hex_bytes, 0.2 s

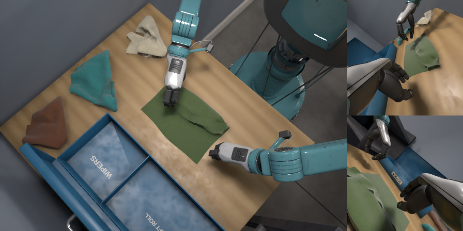R 3 848 312, -12 91 -41, -26 -42 -87, 13, tips 15 32 125, 21 61 125, 4 61 125. L 164 855 134, 0 100 0, 95 0 -31, 30, tips 15 -24 124, 21 -69 126, 4 -69 125. Base. Camera 1773, 1 96 29, 100 -1 0

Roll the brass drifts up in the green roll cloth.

81C7E683E800800800DD08008008008008008008008008008A67718028A080371BC0480B7DE8068008147FA800800800800800800
